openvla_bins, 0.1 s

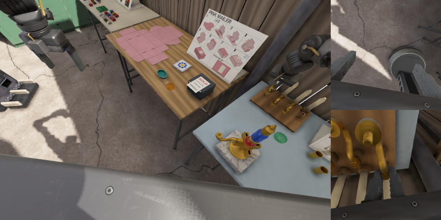R 596 -139 725, 30 28 91, -68 -61 40, 14. L -367 -163 490, 0 54 84, 99 10 -7, 110. Base. Camera 637, 0 -54 -84

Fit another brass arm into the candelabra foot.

119 133 118 127 109 99 0 128 128 128 128 128 128 255 128 128 128
